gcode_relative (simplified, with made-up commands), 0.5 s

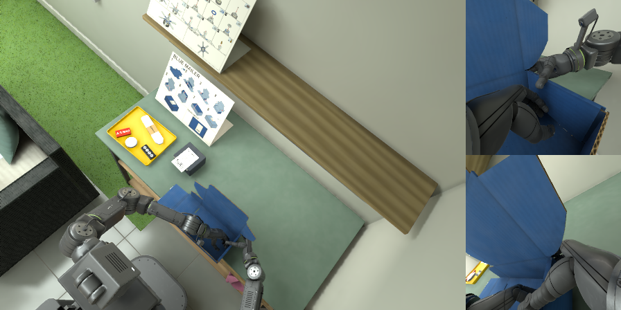R 517 -153 69, -15 95 -28, 97 9 -22, 81, tips 17 -12 103, 18 89 104, 3 90 105, -11 90 102, -24 88 86. L 446 -149 27, -24 -62 -75, -92 39 -2, 22, tips 12 -22 104, 18 -57 105, 3 -57 105, -11 -56 102, -24 -59 92. Base. Camera 186 -206 1505, 39 20 -90, 67 -73 12

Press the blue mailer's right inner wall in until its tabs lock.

T1 G91 G1 X-0.1 Y-0.4 Z-9.2 A0.2 B-1.6 C0.0 S76.0
T1 M100 (thumb) -3.1 2.6 0.6
T2 G91 G1 X-0.1 Y0.1 Z0.3 A0.0 B0.0 C0.0 S22.0
T2 M100 (ring) 0.7 -1.0 -0.4
T2 M100 (little) 0.1 0.9 0.8
